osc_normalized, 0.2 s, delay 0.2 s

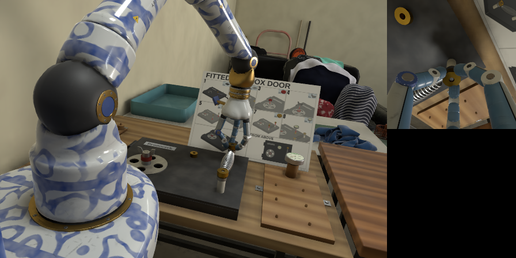R 513 -193 82, 0 -1 -100, 42 -91 1, 20, tips 0 -17 145, 17 3 146, -14 14 146. Camera -272 -256 414, 91 22 -35, 27 -96 9

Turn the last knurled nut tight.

[0.002, 0.000, 0.000, 0.011, -0.006, -0.078, 0.94, 0.000, 0.006, -0.012, -0.012, 0.005, -0.013, 0.007, -0.012, -0.013]
